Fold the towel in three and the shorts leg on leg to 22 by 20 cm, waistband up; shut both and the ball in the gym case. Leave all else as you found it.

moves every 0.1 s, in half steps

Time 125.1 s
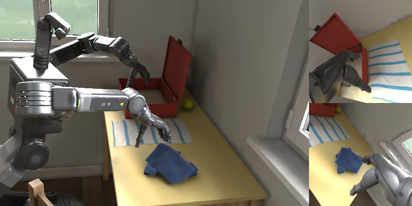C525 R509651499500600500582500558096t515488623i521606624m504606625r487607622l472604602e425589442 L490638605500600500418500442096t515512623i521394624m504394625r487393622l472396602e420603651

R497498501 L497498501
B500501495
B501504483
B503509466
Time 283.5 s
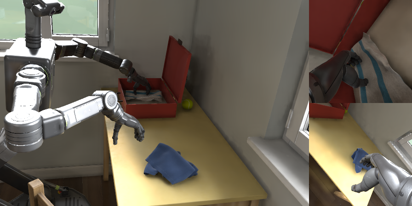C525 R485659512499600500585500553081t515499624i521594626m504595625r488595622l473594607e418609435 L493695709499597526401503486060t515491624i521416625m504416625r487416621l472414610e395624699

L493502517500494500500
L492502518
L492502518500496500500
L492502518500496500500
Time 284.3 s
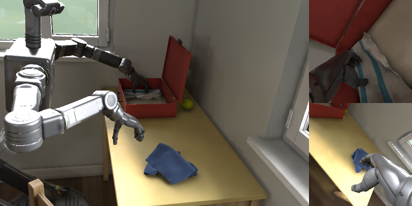C525 R485659512499600500585500553081t515499624i521594626m504595625r488595622l473594607e418609435 L491695715498597525402503479060t515491624i521416625m504416625r487416621l472414610e394624699

L499500504
Lt501501500
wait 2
L500490500
L500480500
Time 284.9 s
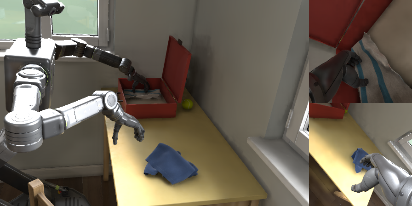C525 R485659512499600500585500553081t515499624i521594626m504595625r488595622l473594607e418610435 L491695715498597525402503479060t515491624i521416625m504416625r487416621l472414610e394624699

L500466500
L499456497t499500500
L499450496498500499500
L499446496496500501500
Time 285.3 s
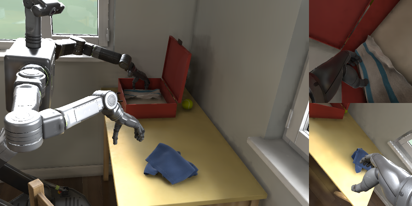C525 R485659512499600500585500553081t515499624i521594626m504595625r488595622l473594607e418609435 L491687715498597525402503479060t515491624i521416625m504416625r487416621l472414610e392622700

L501446492494500500500
L500446487494500500500
L500446481494500500500
L499448477492500499500
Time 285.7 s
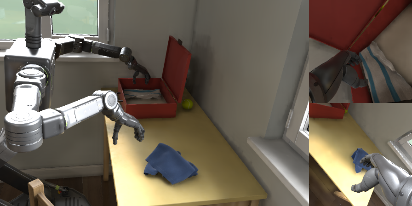C525 R485659512499600500585500553081t515499624i521594626m504595625r488595622l473594607e418609435 L491676713498598521402502479060t515491624i521416625m504416625r487416621l472414610e391618701

L498450472490500499500
L500452468489500501500
L500454468489500501500
L498460468489500501500
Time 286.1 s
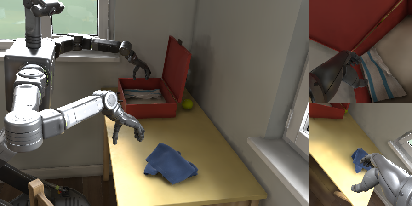C525 R485659512499600500585500553081t515499624i521594626m504595625r488595622l473594607e418609435 L491667707498599514402501479060t515491624i521416625m504416625r487416621l472414610e390616702

L498466472490500499500
L498476479
L499486489496500499500
hold
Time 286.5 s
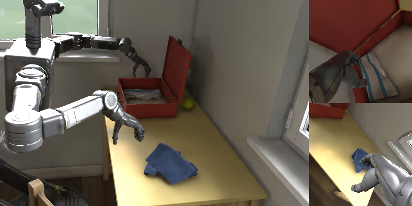C525 R485659512499600500585500553081t515499624i521594626m504595625r488595622l473594607e418609435 L491662702499600510402501479060t515491624i521416625m504416625r487416621l472414610e390615702

hold
hold
R499500502501502498500t500503500m500499500r500499500 L497494495500502500500
R499504504504506495500t500508501i500497500m500498500r500497500l499500500 L497490489499504497500
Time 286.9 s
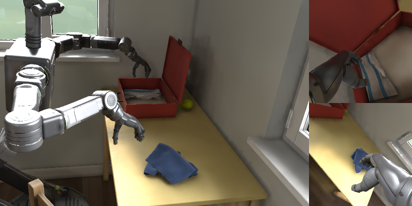C525 R485660512500600501585499552079t515501624i521594626m504594625r488594622l473594607e418610435 L491662702499600509402501480060t515491624i521416625m504416625r487416621l472414610e390615702

R498508506504508493500t500501500i500500499m500499500 L495484482500506494500e491488503
R496510505504510493500t500506500i500497500m500498500r500496500l500498501 L494480479500508494500e486486504
R498510508505512491500t500500499m500498500r500498500 L493476477501508492500e484494503
R498512508506514489500t500502500i500497500r500496500l500498501 L494476473501510492500e484496503
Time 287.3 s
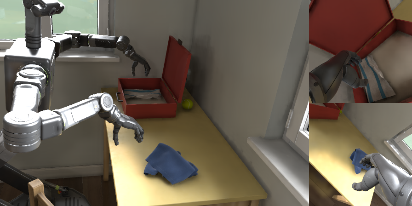C525 R485662514506600504589493546071t515505624i521591625m504592625r488591622l473591608e417610434 L490658697504599509401506485060t515491624i521416625m504416625r487416621l472414610e387613702

R499514510506514487500t500509500i500493500m500496500 L491474468499510491500e480496504
R499516510506514487500t500504500i500496500m500495500r500496500l500496501 L493470464499512489500
R500516513505516485500i500496500m500495500r500497500 L491468462497514489500
R500518515505518485500t500501500m500499500r500496500l500496500 L490470459498514487500
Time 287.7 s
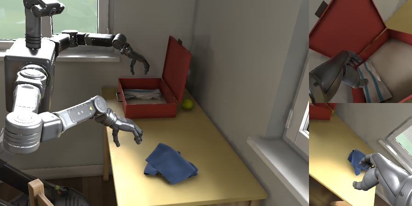C525 R485665516514599506591484537062t515510624i521586625m504587625r488586622l473587610e418611434 L489653691511599508401512492060t515491624i521416625m504416625r487416621l472414610e383612703

R500518513505518483500t500509500i500494500m500499500r500497500 L489470455498516487500
R500520513505518483500t500503500i500496500m500495500r500496500l500497500 L490470453498516487500
R503520511505516485500i500497500 L491472451498516487500
R506522513505516485500t500499500i500498500m500495500r500497500l500498500 L491476451498516487500
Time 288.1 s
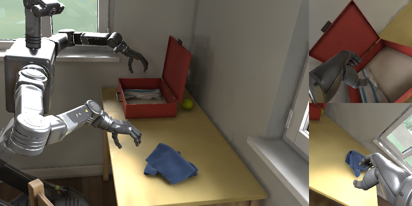C525 R486669519528596507593471524053t515514624i521581625m504582625r488582622l473583610e422613436 L487647680523597505403522504060t515491624i521416625m504416625r487416621l472414610e379612704

R507522511502516486500t500504500i500498500m500500499 L491478451496516486500
R505522512502516486500t501510499i500495500m500499500 L491478451496516486500
R503520509500514485500t500501500i500499500m500499500 L491482451495516488500
R501520509500514485500t500496500m500497500 L491484449495518488500
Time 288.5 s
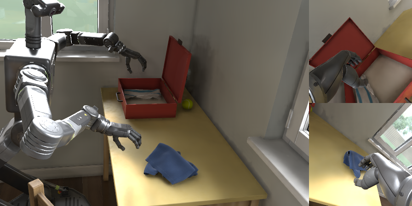C525 R487674521538593505591462514046t515519624i521578625m504581625r488580622l473582609e429618439 L485643670531595499406531514060t515491624i521416625m504416625r487416621l472414610e375612704

R504518508502514486500m500498500 L490488446496518486500
R506520508502512486500 L489488448496518486500
R506520508500512487500 L490490446494518486500
R508520509500512487500 L492488447494518486500
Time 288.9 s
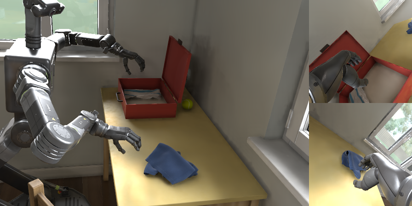C525 R488677522545589503589454506050t515514624i521579625m504579625r488580622l473582609e435624443 L484641661539592493411540523060t515491624i521416625m504416625r487416621l472414610e373612704

R508520509500512487500 L490490444494518486500
R508522507500512487500 L490492444494518487500
R508520507499512489500e529528528 L490492440494518487500
R510520507501510490500 L492492441494518487500
